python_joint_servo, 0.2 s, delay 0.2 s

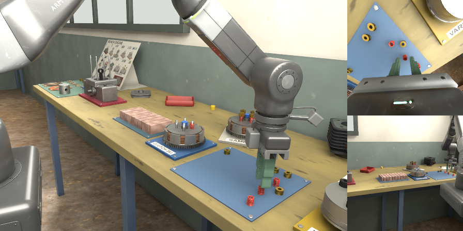R joints 8 58 73 0 49 15, 622 -149 40, 0 0 -100, -40 -92 0, 26. Torso joints 472. Base. Camera 215 -562 360, 39 87 -31, 91 -41 2
arm.servo_j([0.146, 1.012, 1.276, -0.002, 0.852, 0.267])
arm.gripper.move(0.026)
torso.move(0.472)
base.move(0.000, 0.000, 0.000)

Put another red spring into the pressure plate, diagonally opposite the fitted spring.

arm.servo_j([0.142, 1.049, 1.274, -0.002, 0.818, 0.270])
